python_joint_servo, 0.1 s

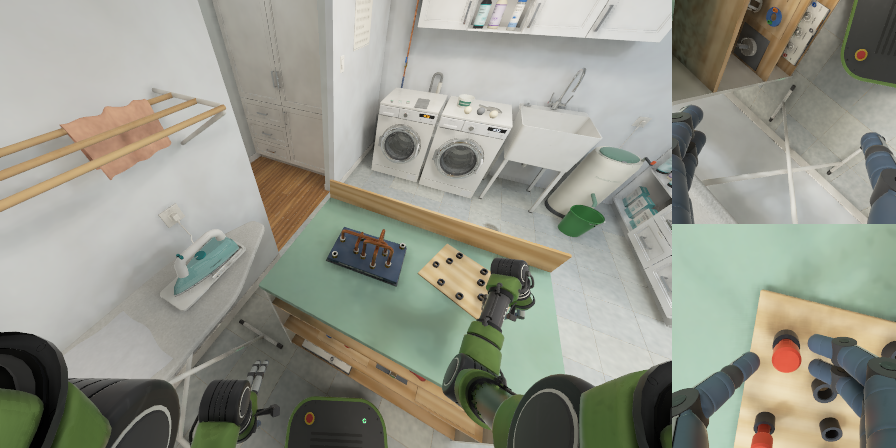R joints 35 16 86 -40 -95 -103, 443 -560 908, 0 0 -100, 46 89 0, 40, tips 0 -29 145, 12 28 147, -12 28 147. L joints 1 -53 141 0 -102 2, 181 224 913, 44 3 -90, -90 -5 -44, 126, tips 0 75 145, 12 -74 147, -12 -74 147. Torso joints 706. Base. Camera 111 2 1711, 68 2 -73, 4 -100 0
right.servo_j([0.608, 0.274, 1.508, -0.697, -1.650, -1.800])
right.gripper.move(0.040)
right.move_thumb(0.000, -0.029, 0.145)
right.move_index(0.012, 0.028, 0.147)
right.move_middle(-0.012, 0.028, 0.147)
left.servo_j([0.025, -0.922, 2.465, 0.006, -1.783, 0.032])
left.gripper.move(0.126)
left.move_thumb(0.000, 0.075, 0.145)
left.move_index(0.012, -0.074, 0.147)
left.move_middle(-0.012, -0.074, 0.147)
torso.move(0.706)
base.move(0.000, 0.000, 0.000)

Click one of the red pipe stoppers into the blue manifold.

right.servo_j([0.608, 0.272, 1.511, -0.697, -1.650, -1.799])
right.gripper.move(0.038)
right.move_thumb(0.000, -0.027, 0.145)
right.move_index(0.012, 0.025, 0.147)
right.move_middle(-0.012, 0.025, 0.147)
